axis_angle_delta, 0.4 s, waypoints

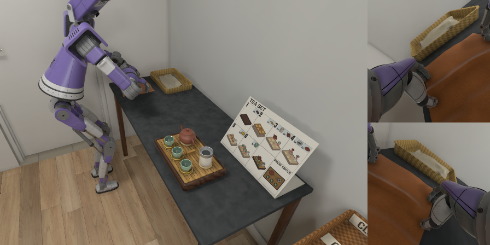R 387 15 775, 2 0 -100, 100 -1 2, 57, tips 15 12 124, 21 82 125, 4 85 126, -13 81 122. L 391 229 775, 2 0 -100, -100 0 -2, 56, tips 15 -11 124, 21 -82 125, 4 -82 125, -13 -82 122. Base. Camera -65 -1518 1636, 38 72 -59, 89 -45 3

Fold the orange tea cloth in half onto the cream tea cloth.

right position: -0.4 0.0 -0.3; rotation: -0.66 0.40 0.64 0.2; gripper: 6.4; thumb: 0.0 -0.8 0.0; middle: -0.1 -0.4 -0.1; ring: 0.0 0.0 0.0
left position: -0.4 0.0 -0.3; rotation: 0.07 -1.00 0.00 0.7; gripper: 3.6; thumb: 0.1 -1.4 -0.1; index: 0.0 0.8 -0.1; middle: 0.0 0.5 -0.1; ring: 0.0 0.5 0.0
base: 0.0 0.0 0.0
